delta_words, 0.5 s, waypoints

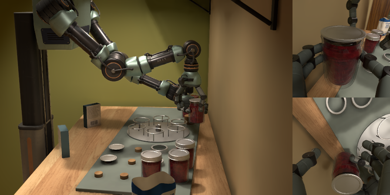R 178 400 1537, 0 100 -1, -81 0 59, 77, tips 0 -48 146, 12 47 147, -12 46 147. L 213 433 1602, 34 12 -93, -94 0 -34, 61, tips 0 40 145, 12 -38 147, -12 -39 146. Base. Camera 587, 0 23 97, 100 1 0

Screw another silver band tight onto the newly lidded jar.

R left 44 down 96 near 79 cw 34 open 1t500500500i500500500m500500500 L right 0 close 15t500463488i500530492m500530493 B500500500
